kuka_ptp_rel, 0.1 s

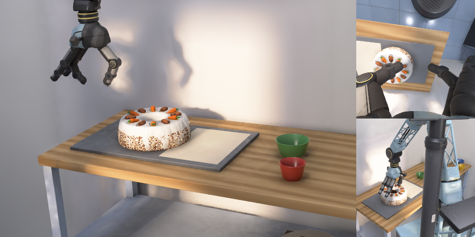R joints 12 23 21 121 -13 38 -98, 593 56 231, 0 1 -100, -44 90 1, 60, tips 0 -43 167, 30 123 159, 0 41 169, -30 122 159. Torso joints 606. Base. Camera -303 -1434 669, 60 74 -32, 76 -64 -6

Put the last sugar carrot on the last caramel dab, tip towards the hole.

END
